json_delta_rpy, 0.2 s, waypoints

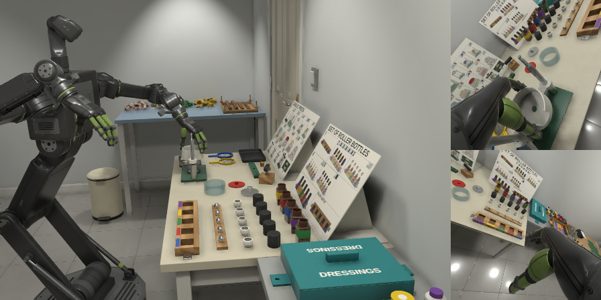R 364 -426 312, -1 0 -100, 100 0 -1, 96, tips 15 -12 123, 21 106 124, 4 106 125, -13 107 122, -28 104 102. L 489 158 122, -2 1 -100, -95 32 2, 91, tips 15 6 125, 24 -101 126, 6 -99 125, -10 -43 56, -22 -42 51. Base. Camera 949 -1476 597, -18 94 -28, 98 18 -3

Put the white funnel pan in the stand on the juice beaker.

{"right": {"position": {"x": -0.2, "y": 0.6, "z": 0.4}, "rotation": {"roll": -0.3, "pitch": -0.4, "yaw": 0.0}, "thumb": {"thumb_x": -0.1, "thumb_y": 0.0, "thumb_z": 0.0}}, "left": {"position": {"x": -0.7, "y": 1.3, "z": -6.3}, "rotation": {"roll": -0.4, "pitch": -0.1, "yaw": 0.3}, "grip": 1.00, "thumb": {"thumb_x": 0.1, "thumb_y": 3.5, "thumb_z": -1.1}, "index": {"index_x": 0.1, "index_y": -2.2, "index_z": -0.3}, "middle": {"middle_x": 0.1, "middle_y": -4.0, "middle_z": 0.2}, "ring": {"ring_x": 0.4, "ring_y": 1.3, "ring_z": 1.5}, "little": {"little_x": 0.6, "little_y": 0.0, "little_z": 0.8}}, "base": {"forward": 0.6, "left": -0.1, "turn_left": 0.0}}
